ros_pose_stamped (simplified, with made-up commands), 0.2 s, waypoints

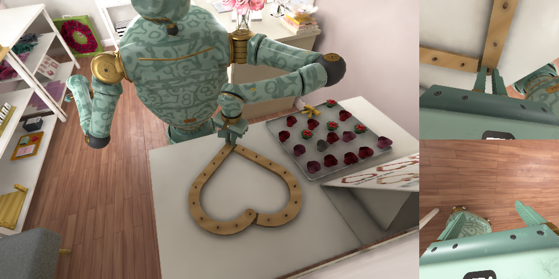R -88 -485 698, -18 -6 -98, -93 -32 19, 110. L 377 136 812, -1 0 -100, -74 -67 1, 14. Base. Camera 833 1 1398, -63 8 -77, 20 98 -6
right_pose: {position: {x: -0.0879, y: -0.4853, z: 0.6979}, orientation: {x: 0.812, y: -0.576, z: -0.054, w: 0.076}}
right_gripper: {position: 0.1100}
left_pose: {position: {x: 0.3768, y: 0.1361, z: 0.8123}, orientation: {x: 0.915, y: -0.405, z: -0.005, w: 0.001}}
left_gripper: {position: 0.0140}
base: {forward: 0.0000, left: 0.0000, turn_left: 0.000}

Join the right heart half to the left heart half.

right_pose: {position: {x: -0.0883, y: -0.4854, z: 0.6979}, orientation: {x: 0.812, y: -0.576, z: -0.054, w: 0.076}}
left_pose: {position: {x: 0.3763, y: 0.1365, z: 0.8379}, orientation: {x: 0.914, y: -0.405, z: -0.005, w: 0.001}}
base: {forward: -0.0001, left: 0.0001, turn_left: 0.000}
